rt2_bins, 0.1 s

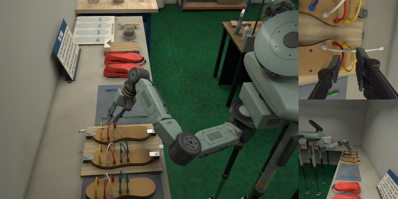R 794 -105 154, 51 16 -85, 85 6 52, 26. Base. Camera 736 752 1027, -9 -74 -66, -99 10 3

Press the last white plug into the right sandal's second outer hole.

0 138 129 129 112 133 159 201 128 128 128
